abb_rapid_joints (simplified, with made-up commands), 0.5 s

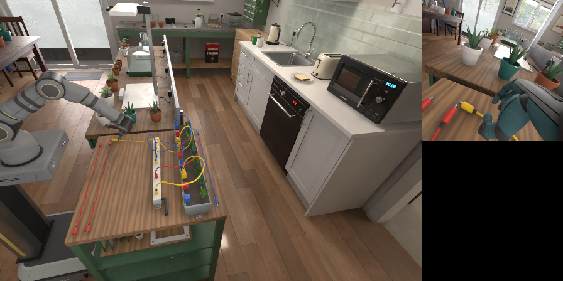R joints -6 49 3 92 -129 -59 83, 432 188 842, -40 10 -91, 21 98 2, 12, tips 15 22 90, 14 57 92, 5 37 63. Torso joints 563. Base. Camera 665 -833 1595, 22 75 -63, 97 -24 6
MoveAbsJ [-5.9,49.4,2.9,92.2,-129.2,-58.5,82.6], v10, fine, tool0;
g_MoveTo 12.4;
Set_thumb [14.6,21.9,90.3];
Set_index [14.2,56.9,91.6];
Set_middle [5.4,36.8,62.6];
Set_torso [562.9];
Set_base [0.0,0.0,0.0];

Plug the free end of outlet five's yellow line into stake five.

MoveAbsJ [-7.4,50.8,2.9,91.8,-130.0,-57.8,82.6], v30, fine, tool0;
Set_thumb [14.8,21.7,90.6];
Set_index [14.2,57.6,91.6];
Set_middle [5.4,36.9,62.6];
Set_base [0.0,0.1,0.0];
